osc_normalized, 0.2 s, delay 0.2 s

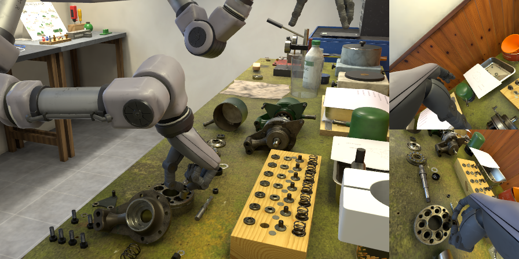R 372 -313 44, -23 -16 -96, 71 64 -28, 2, tips 14 36 108, 22 62 110, 5 45 63, -12 43 56, -28 40 52. L 550 72 322, 0 0 -100, -100 0 0, 96, tips 15 12 123, 26 -105 124, 5 -106 125, -16 -106 122, -40 -102 103. Base. Camera 620 -889 405, -34 87 -35, 93 37 0

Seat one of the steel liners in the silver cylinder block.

[0.002, 0.005, -0.028, 0.006, 0.001, 0.000, 1.00, 0.000, 0.000, 0.000, 0.000, 0.000, 0.000, 0.000, 0.000, 0.000, 0.000, 0.000, 0.000, 0.000, 0.000, 0.000, 0.000, 0.000, 0.000, 0.000, 0.000, 0.000, -1.00, 0.000, 0.000, 0.000, 0.000, 0.000, 0.000, 0.000, 0.000, 0.000, 0.000, 0.000, 0.000, 0.000, 0.000, 0.000, 0.000, 0.000, 0.000]
